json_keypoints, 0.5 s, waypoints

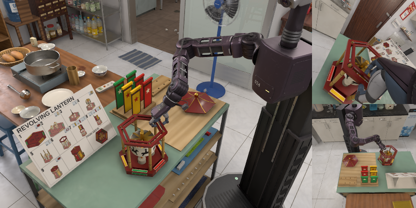R 519 -157 183, 3 2 -100, 100 -1 2, 17, tips 14 19 91, 14 59 92, 5 38 52, -9 36 47, -18 35 43. Base. Camera 894 700 1049, -30 -72 -62, -92 39 0
{"arm": {"points": [516.1, -158.4, 303.1, 500.6, -156.3, 182.7, 537.6, -156.8, 183.6], "thumb": [13.9, 18.6, 90.7], "index": [14.0, 58.7, 92.0], "middle": [5.1, 37.7, 52.4], "ring": [-8.9, 35.7, 47.1], "little": [-18.2, 34.7, 42.8]}, "base": [0.0, 0.0, 0.000]}

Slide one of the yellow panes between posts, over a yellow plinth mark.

{"arm": {"points": [519.0, -157.3, 353.4, 495.9, -156.7, 233.3, 542.9, -157.3, 233.5], "thumb": [12.7, 11.5, 90.7], "index": [13.5, 66.4, 91.0], "middle": [5.1, 36.6, 60.9], "ring": [-8.5, 34.0, 53.4], "little": [-18.3, 33.7, 47.0]}, "base": [0.1, -0.1, 0.000]}
